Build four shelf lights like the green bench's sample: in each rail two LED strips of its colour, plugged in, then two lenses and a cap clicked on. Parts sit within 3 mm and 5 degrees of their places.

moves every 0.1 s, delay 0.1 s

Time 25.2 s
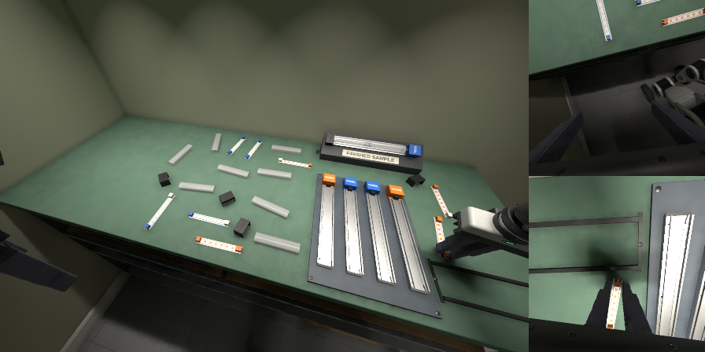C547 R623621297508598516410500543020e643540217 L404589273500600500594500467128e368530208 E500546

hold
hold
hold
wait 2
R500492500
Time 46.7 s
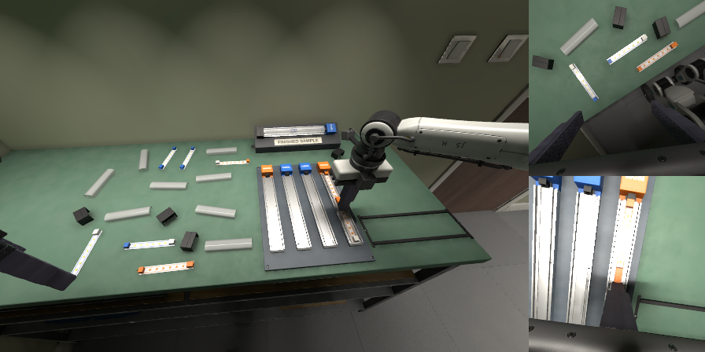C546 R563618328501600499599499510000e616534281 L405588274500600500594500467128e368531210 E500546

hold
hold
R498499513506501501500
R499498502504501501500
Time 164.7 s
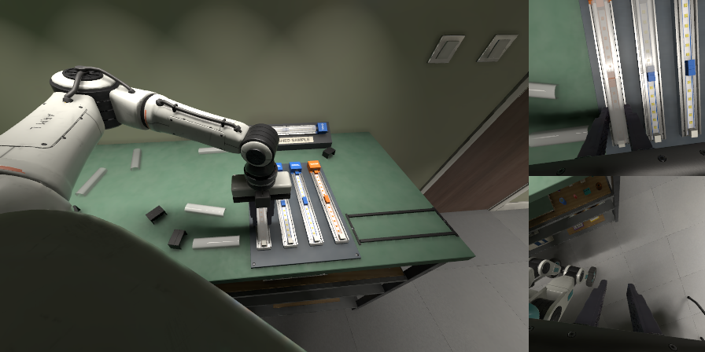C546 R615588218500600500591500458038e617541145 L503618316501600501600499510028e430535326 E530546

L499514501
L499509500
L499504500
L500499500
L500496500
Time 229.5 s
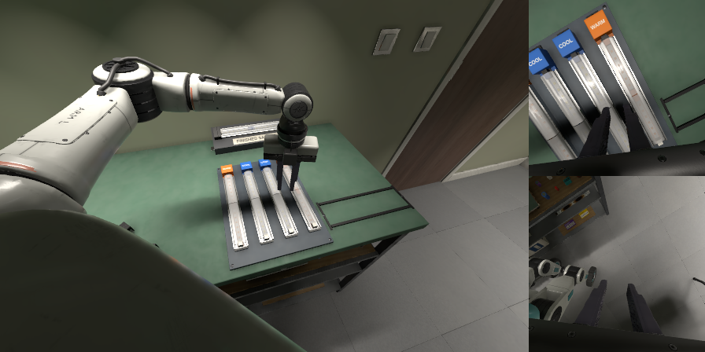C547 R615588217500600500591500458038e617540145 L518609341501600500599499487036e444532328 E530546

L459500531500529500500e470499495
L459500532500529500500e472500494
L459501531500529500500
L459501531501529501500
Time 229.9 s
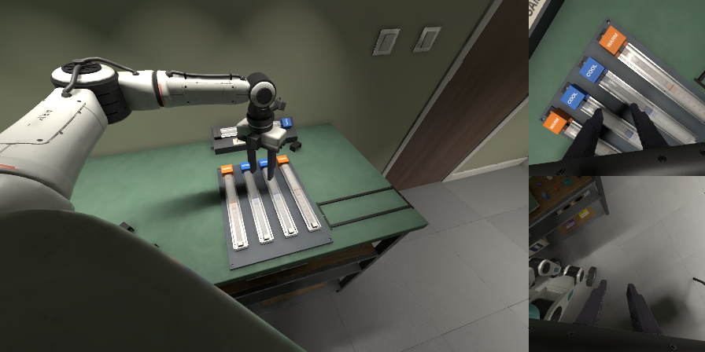C547 R615588217500600500591500458038e617540145 L499609355501600499584499446053e430532326 E530546

L459501531501529501500
L459503531500529500500
L459504531500529500500
L460505530501528500500e490501496
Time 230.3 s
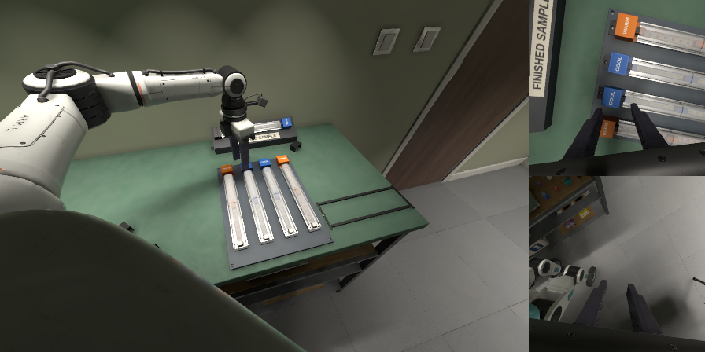C547 R615588217500600500591500458038e617540145 L481609368501600499553499415053e422534323 E530546

L465506526501524501500e494499497
L473505521501519501500
L483504514501513500500
L490503508501508500500
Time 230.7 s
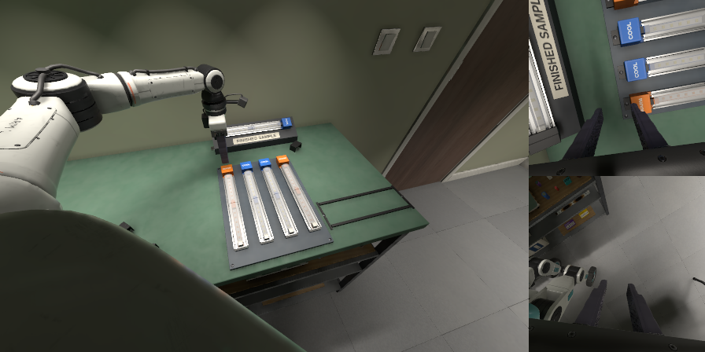C547 R615588217500600500591500458038e617540145 L466611380500600499520499402053e419534322 E530546

L495501504
hold
L500500500500500500500
hold
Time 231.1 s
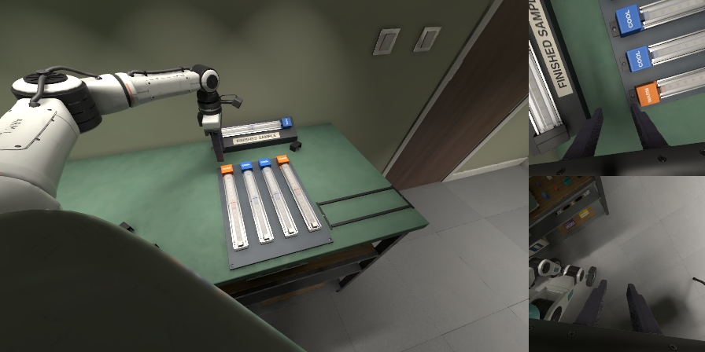C547 R615588217500600500591500458038e617540145 L463612382500600500513500401053e418535322 E530546

hold
B500500501
B500500506
B500500515
B500500525
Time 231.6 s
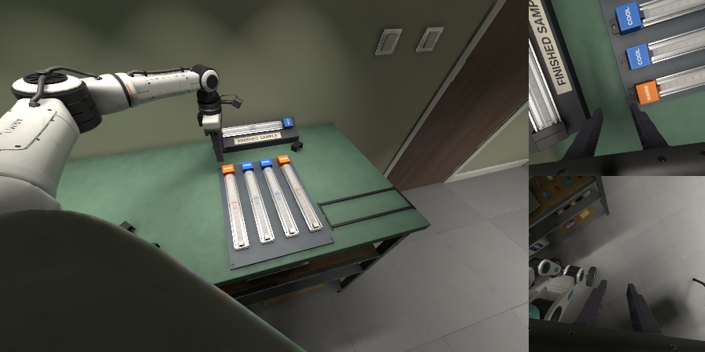C547 R615588217500600500591500458038e616540144 L463612382500600500513500401053e419535322 E530546

R500500501 B500500536
L499500500 B500500546
B500500554
L499500500 B500500561
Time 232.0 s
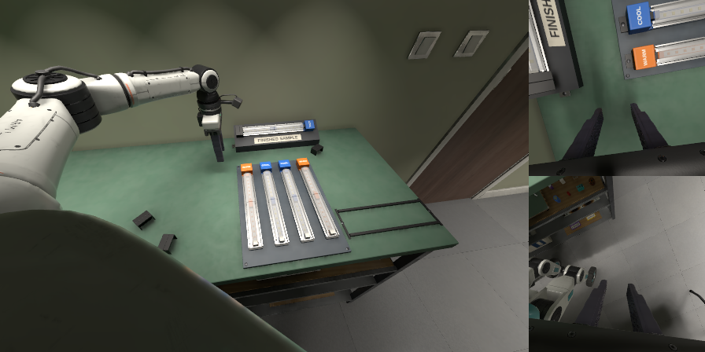C547 R615588218500600500591500458038e615540143 L463612382500600500513500401053e421535323 E530546

B500500568
R500500501 L499500500 B500500573
B500500576
B500500578
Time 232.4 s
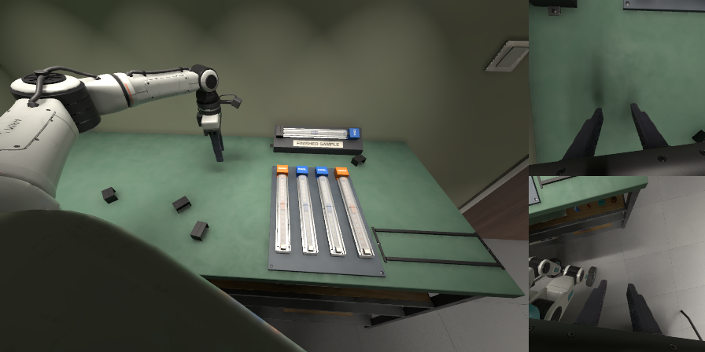C547 R615588218500600500591500458038e615540142 L462612382500600500513500401053e421535324 E530546

B500500578
B500500577
B500500575
B500500571
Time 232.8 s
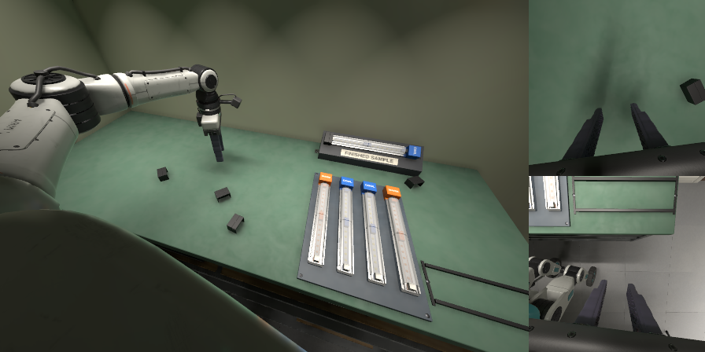C547 R615588218500600500591500458038e615540142 L462612382500600500513500401053e421535324 E530546

B500500566
B500500559
B500500551
R500500499 L501500500 B500500542
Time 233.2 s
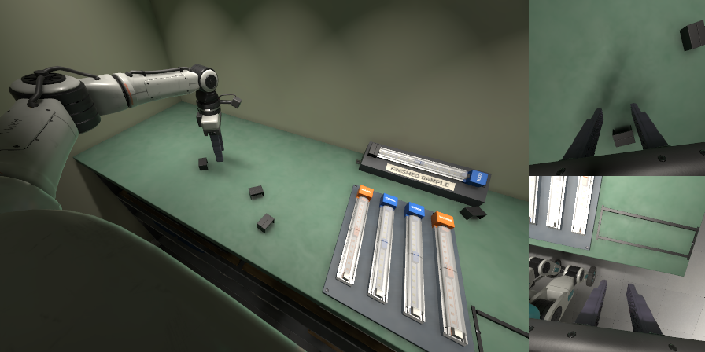C547 R615588218500600500591500458038e616540143 L462612382501600500513500401053e420535323 E530546

B500500533
L501500500 B500500523
L501500500 B500500512
R500500499 L502500500
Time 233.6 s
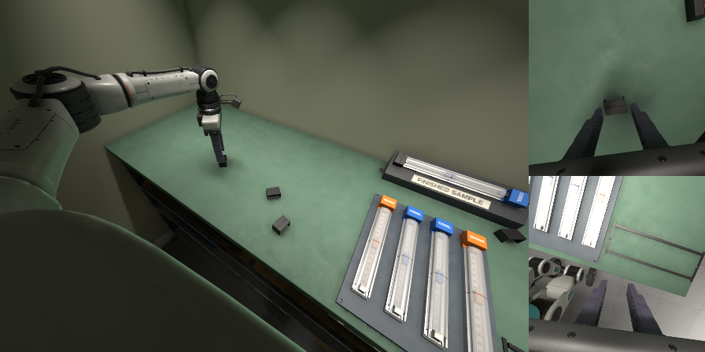C547 R615588218500600500591500458038e617540145 L463612382500600500513500401053e419535322 E530546

hold
hold
hold
L500500500 E498500
E483500
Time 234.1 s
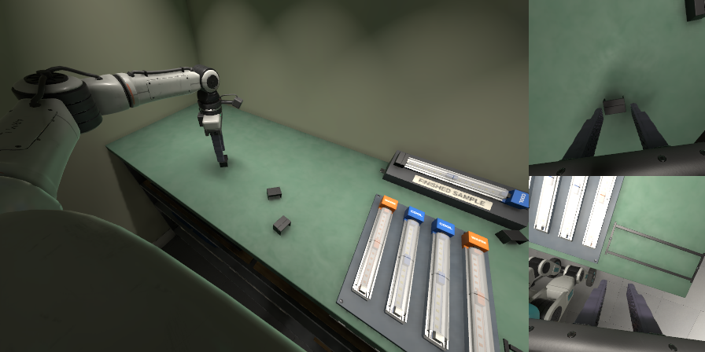C547 R615588217500600500591500458038e617540145 L463612382500600500513500401053e418535322 E530546

E455500
E421500
E390500
E371500
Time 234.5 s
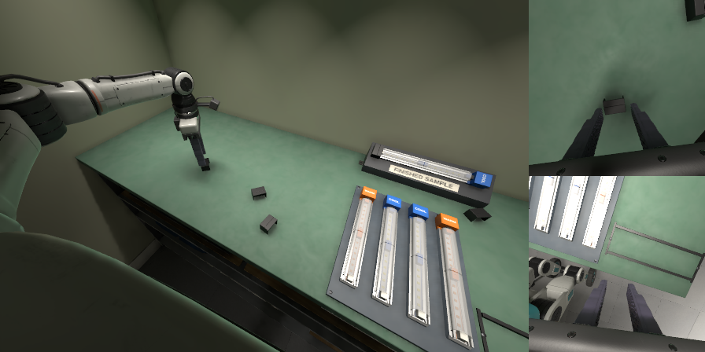C547 R615588235500600500596500473038e628540163 L439612373500600500528500404053e404535307 E521546

E366500
E376500
E399500
E434500
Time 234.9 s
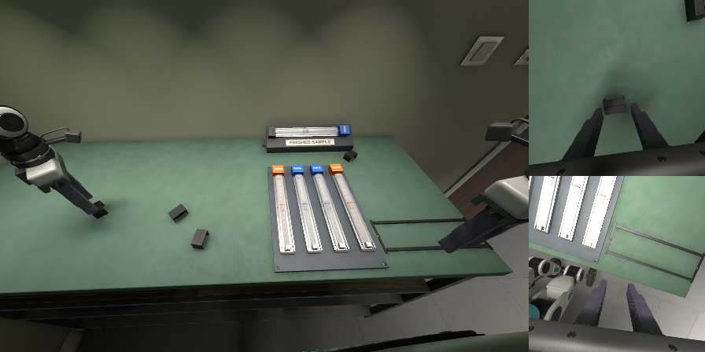C547 R593588292500600500596500528038e642540238 L371612316500600500575500434053e376535241 E489546

hold
hold
hold
hold
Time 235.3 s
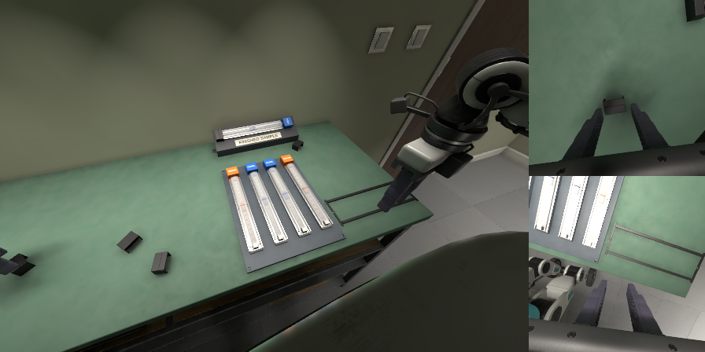C547 R576588310500600500587500549038e636540269 L354612283500600500588500452053e376535212 E476546

hold
hold
L498505501500499500500
L497511501
L498515501500499500500
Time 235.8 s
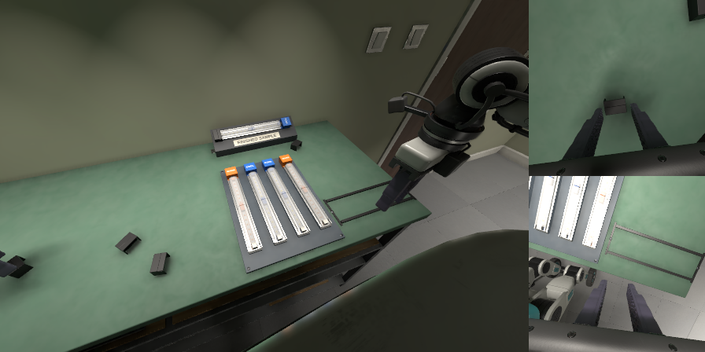C547 R576588310500600500587500550038e636540269 L353614283500600500588500453053e376535212 E476546

L499516501
L500513501
L500508500
L500504500
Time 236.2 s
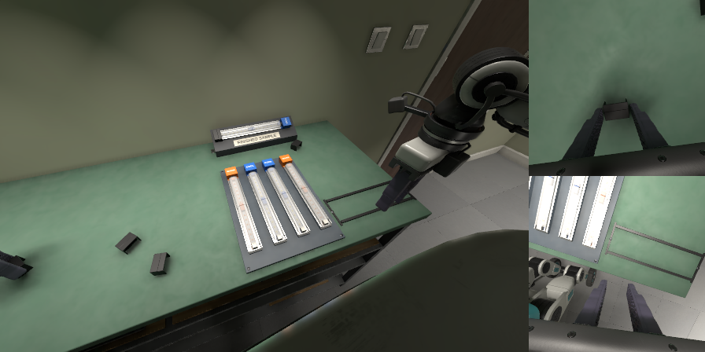C547 R576588310500600500587500550038e636540269 L353620283500600500589500454053e377538213 E476546

L500503500
L500502500
L500501500
L500500500500500500460
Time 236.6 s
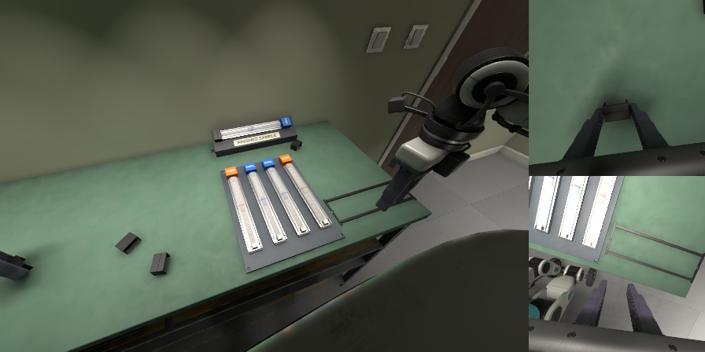C547 R576588310500600500587500550038e636540269 L353621283500600500589500454053e377538213 E476546

L500500500500500500460
L500500500500500500460
hold
L500500500500500500490
L500500500500500500490
L500500500500500500490
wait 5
L500493500
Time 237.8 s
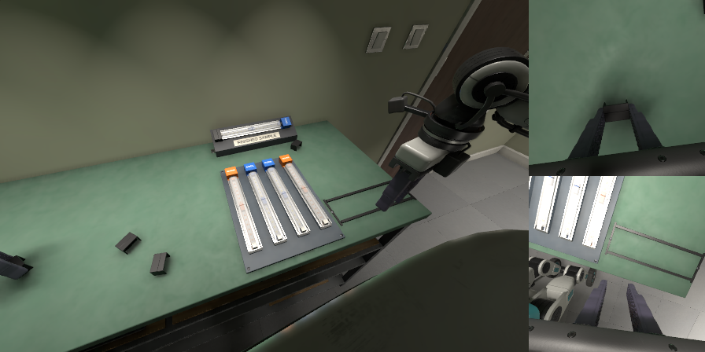C547 R576588310500600500587500550038e636540269 L353621283500600500589500454043e377539213 E476546

L501483500
L505472500500499500500
L513465500499498500500
L527467501499496500500e499486494
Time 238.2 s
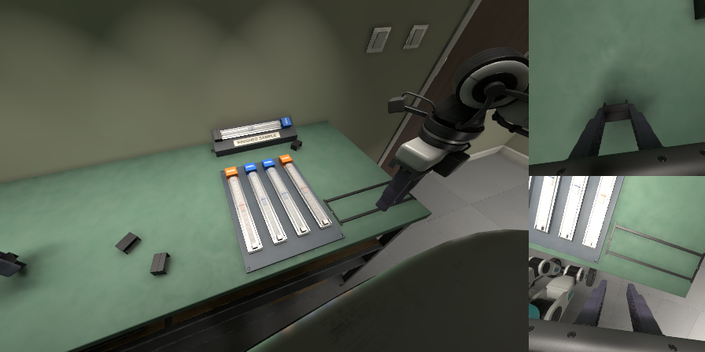C547 R576588310500600500587500550038e636540269 L354614283500600501589500454043e376536212 E476546

L541474501500493500500e499486491
L553484501500491499500
L559492500499491499500
L561497501499491499500
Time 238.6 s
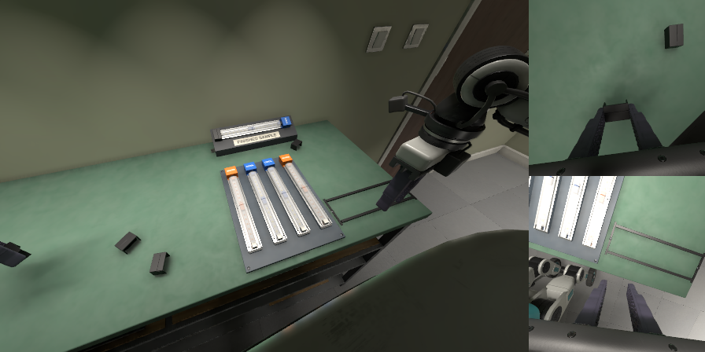C547 R576587310500600500587500550038e636540270 L370602284499600501593501463043e376530209 E476546

L562500502500490499500
L562501502500490499500
L562501502500490499500e505496520
L562501502500490499500e507493524
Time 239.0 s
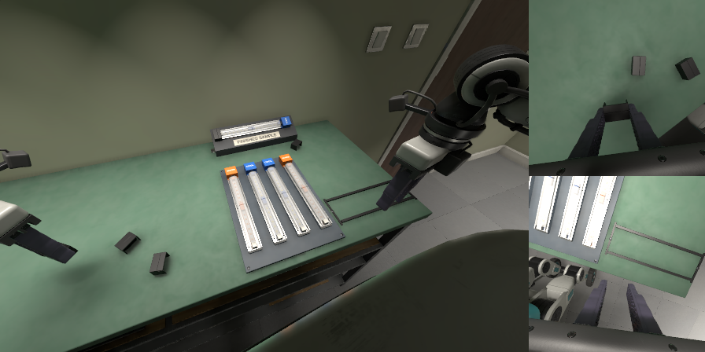C547 R576587310500600500587500550038e636540270 L397601285499600500597501477043e377530212 E476546

L562500502500490499500
L561500501500490499500
L561500501500490499500
L561500502500490499500
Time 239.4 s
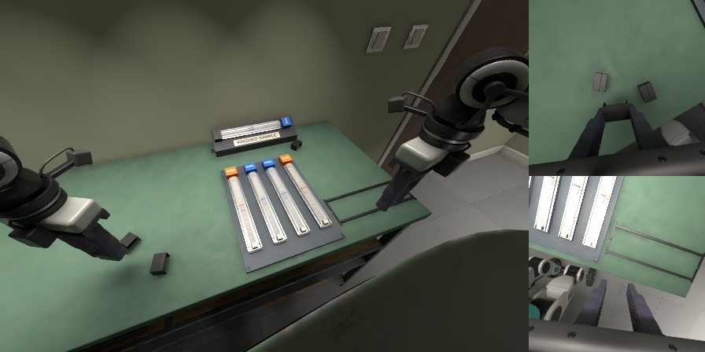C547 R576588310500600500587500550038e636540270 L424601286499600500600501492043e381528225 E476546

L561500502500490499500e524495540
L561500501500490499500
L561500501500490499500
L561500502500490499500
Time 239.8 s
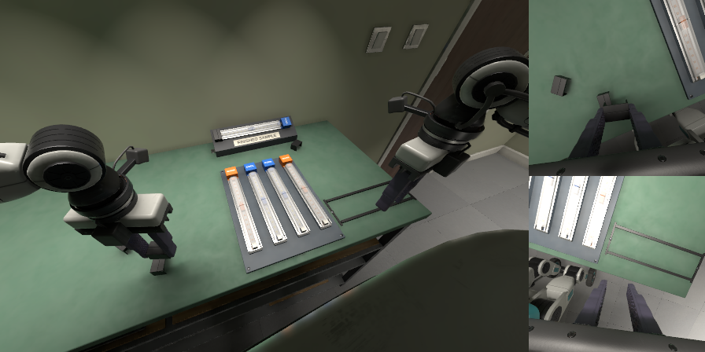C547 R576588310500600500587500550038e636540270 L451602286499600500600501507043e391527242 E476546

L561500502500490499500
L561501502500491499500e544498534
L560503502500491499500e546498530
L558508502501491499500e547503526
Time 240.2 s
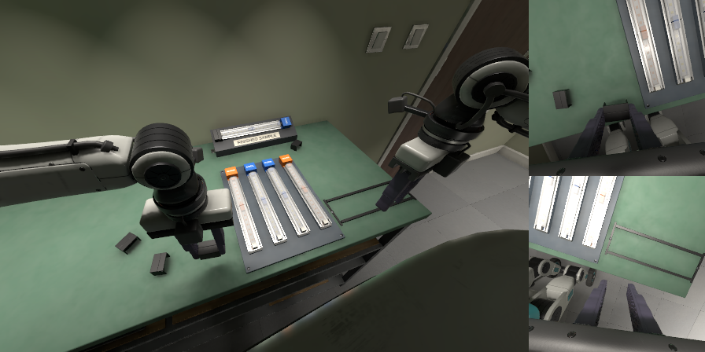C547 R576588310500600500587500550038e636540269 L478602287499600499598501521043e409527260 E476546

L552515501501491499500e545509521
L535521501501494499500e531512513
L518523501500497499500e515512506
L505518501e504511502
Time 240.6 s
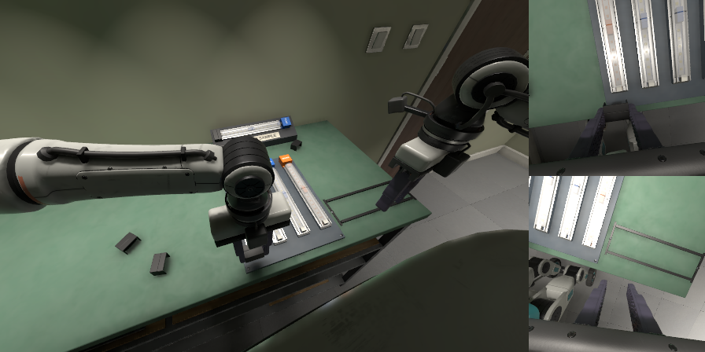C547 R576588310500600500587500550038e635540269 L499608288499600500594501533043e428530269 E476546

L501511500e502508501
L499505500e500501500
hold
L500500500
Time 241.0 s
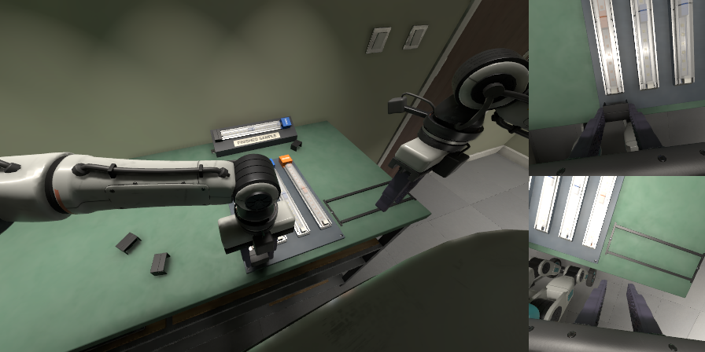C547 R576588310500600500587500550038e636540269 L501614288500600500594500534043e429533270 E476546

hold
L500501500
L500505501
L500509501
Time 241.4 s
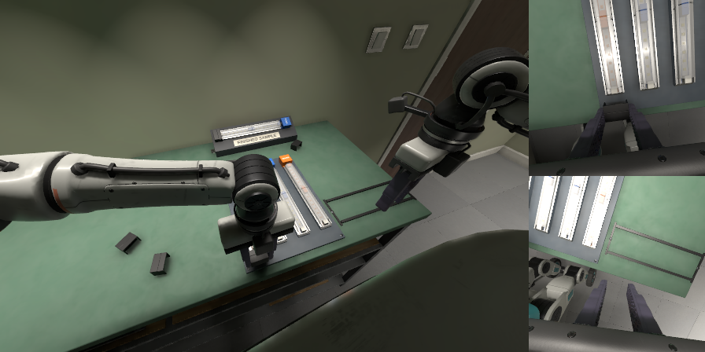C547 R576588310500600500587500550038e636540269 L501614288500600500594500534043e429532270 E476546

L500510501
L499509502501500500500
L498506503
L498503504
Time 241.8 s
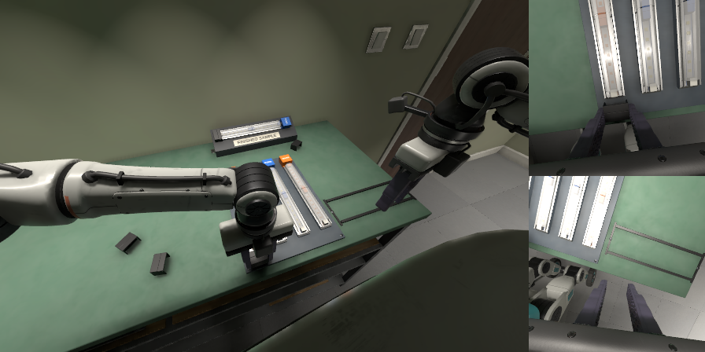C547 R576588310500600500587500550038e636540269 L501618289500600500594500534043e430535270 E476546

L498501506
L497500508
L497500510
L496500511501500500500
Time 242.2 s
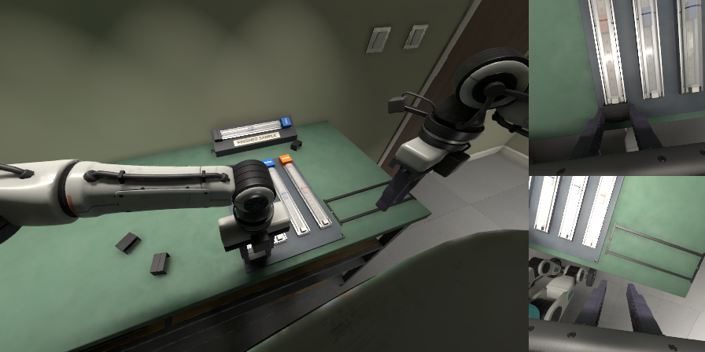C547 R576588310500600500587500550038e636540269 L500619292500600500594500534043e429535270 E476546

L496500511502500501500
L495500514504500502500
L494500516
L494500518
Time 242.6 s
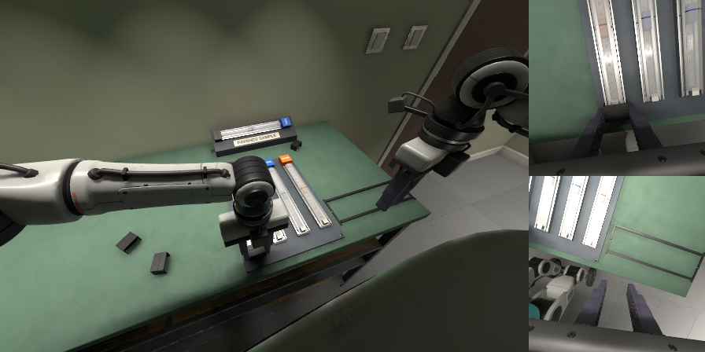C546 R576588311500600500587500550038e635540270 L499619294500600500594500533043e430536271 E476546

L494500518505499501500
L494500516
L496500510503499501500
L498500504502500500500
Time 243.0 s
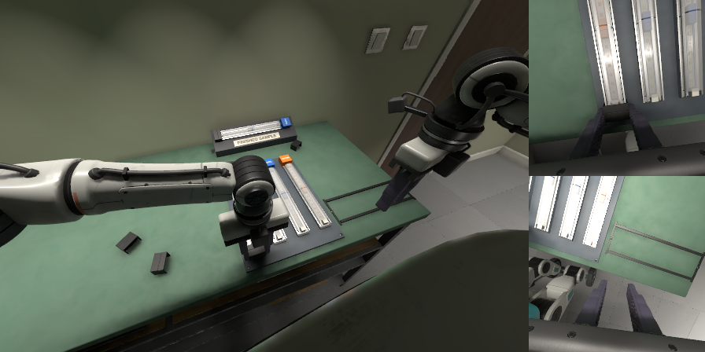C546 R576588311500600500587500550038e635540270 L499619294500600500594500533043e430536271 E476546

L500500499501500500500
L501500495499500499500
L501500495
hold
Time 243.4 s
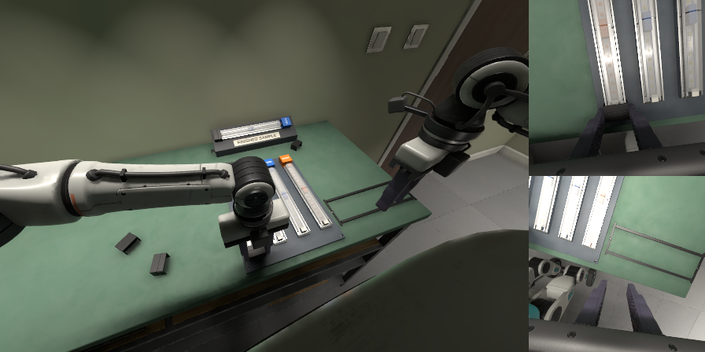C547 R576588310500600500587500550038e636540269 L499619293500600500594500534043e429536270 E476546

hold
L500500497500500500510
L500500500
hold
L499500500
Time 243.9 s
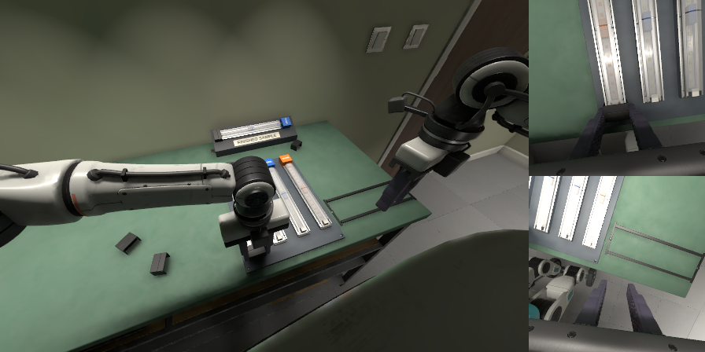C547 R576588310500600500587500550038e636540270 L499619293500600500594500534043e430536270 E476546

hold
hold
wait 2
R496502510501499501500 L500492500
R492504522503498502500 L499483499
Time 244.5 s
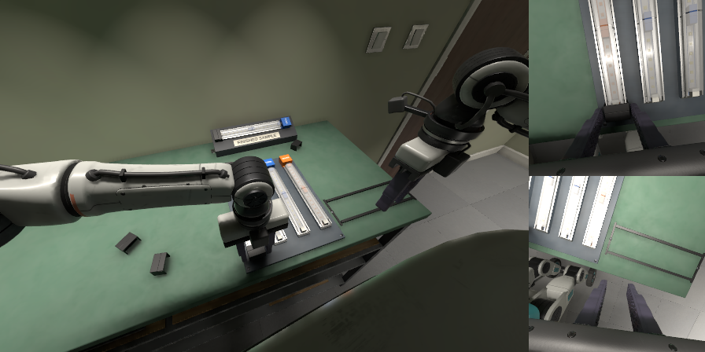C547 R576588310500600500587500550038e636540269 L499619293500600500594500534053e429536270 E476546

R487507536505496503500 L491473495e489482496
R482510547506494504515 L481467489e478477491
R480511554507494504500 L468471481
R479510556508494504500 L458478474
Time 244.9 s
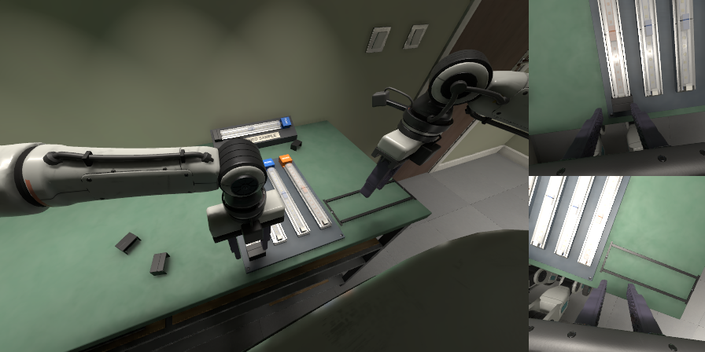C547 R570591325495600506584501555038e633537277 L495608291500600501594500534053e424529268 E476546

R478510556508494505500 L450485470
R478510556508494506500 L447489468
R479510556508493506500 L447492467e450495458
R479510556508493505500 L447493467e453495452
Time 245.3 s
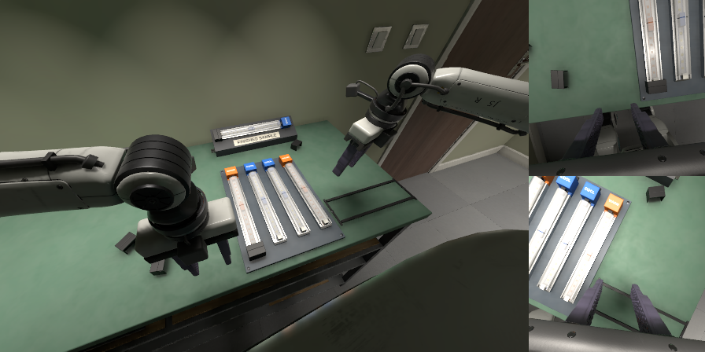C547 R561595349487598515578501562053e626533290 L475600278500600501594499534053e403525255 E476546

R479510556508494505500e478493527 L446493467e458497446
R478511556507494506500 L446493467e461500439
R478510556507494507500 L446493468e465504432
R479511555507494506500 L446493468e472505426
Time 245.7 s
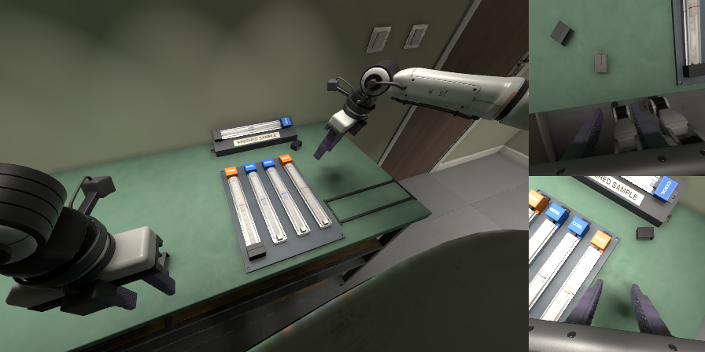C547 R551600373478595522572501570053e616531302 L452596264500600501594499534053e384524230 E476546

R479510556507494506500 L446492467
R479510554507494506500 L446492467
R482510546506495506500 L446493468
R485508537505496505500 L446493468
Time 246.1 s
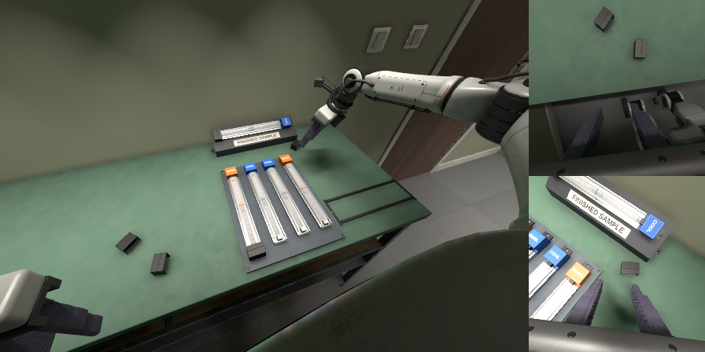C547 R542605397467590527565501576053e600534314 L428593249501600501594499534053e375528195 E476546

R490505525504498503500 L446492467
R494503515503499502500 L447492468
R498501507 L454494472
L463495477
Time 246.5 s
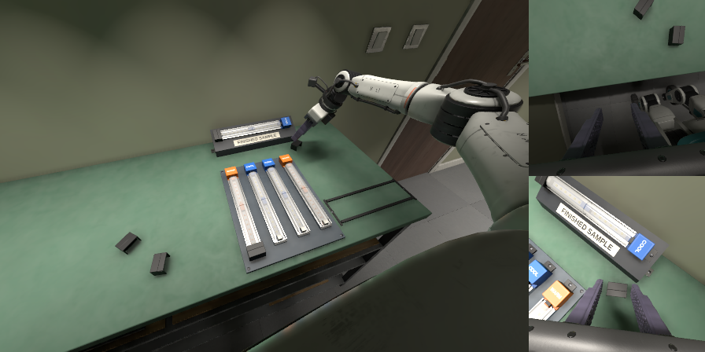C547 R537608408461587530561500579053e590538319 L406589235501600501594499534053e381535165 E476546

R500500501 L474497485
L485499492
L493499496
hold
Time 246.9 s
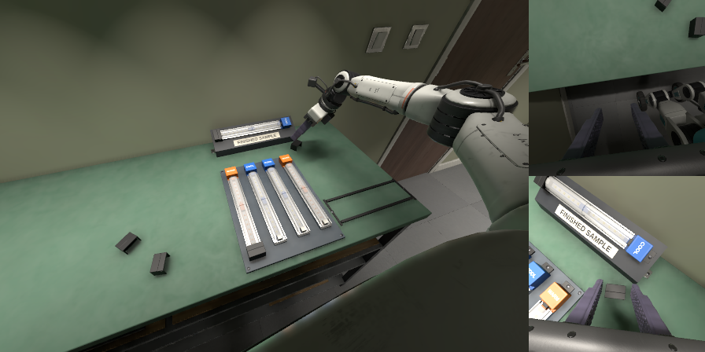C547 R537608409460587531561500579053e589539319 L394588228500600501594499534053e386537155 E476546

hold
hold
hold
R500509500500499500500
R500518499
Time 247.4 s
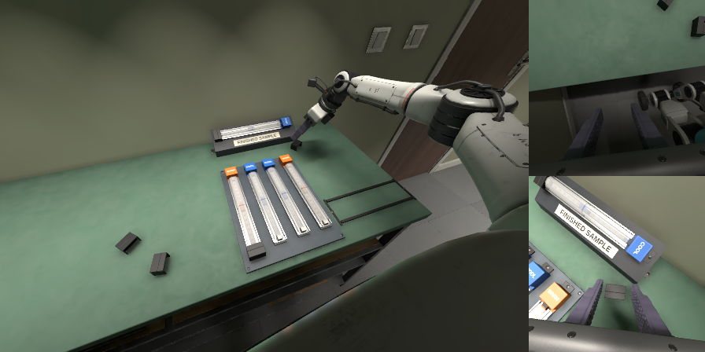C547 R536608409460587531561500579053e589539319 L394588228500600500594500534053e386538155 E476546

R499523499500499500500
R499521500
R499515500
R500509500
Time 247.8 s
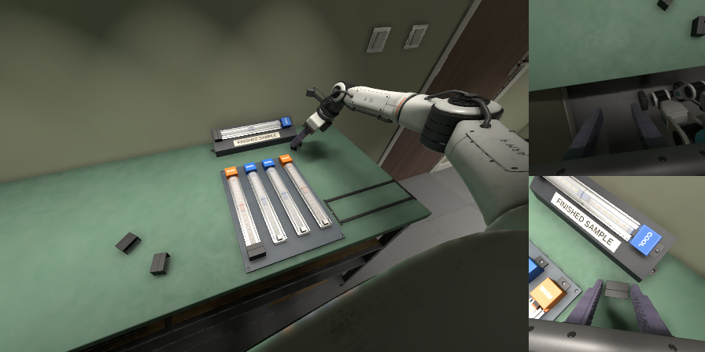C547 R536617409460587530560500580053e587543319 L394588228500600500594500534053e386538155 E476546

hold
R500501500
R500500500500500500460
R500500500500500500460
R500500500500500500460
